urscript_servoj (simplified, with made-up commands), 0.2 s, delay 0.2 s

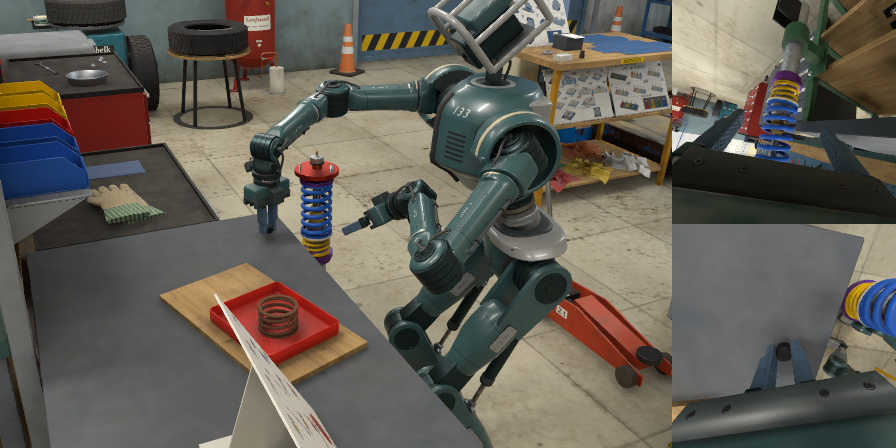R joints 90 10 -101 63 -86 81 106, 556 -44 846, 1 -1 -100, -80 -60 0, 20. L joints 54 34 -94 138 7 -64 61, 319 -42 843, 50 -63 -59, 78 63 -1, 105. Torso joints 331. Base. Camera 680 1502 1602, -17 -88 -43, -98 18 2
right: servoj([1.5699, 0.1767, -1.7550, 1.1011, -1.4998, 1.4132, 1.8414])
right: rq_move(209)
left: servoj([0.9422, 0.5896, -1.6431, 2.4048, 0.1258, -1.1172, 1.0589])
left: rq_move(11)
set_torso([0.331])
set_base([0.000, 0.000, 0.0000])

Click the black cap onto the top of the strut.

right: servoj([1.7333, 0.2428, -1.7173, 1.2089, -1.3972, 1.5348, 1.8728])
right: rq_move(230)
left: servoj([0.9435, 0.5884, -1.6424, 2.4056, 0.1278, -1.1195, 1.0587])
set_base([0.000, 0.000, 0.0001])
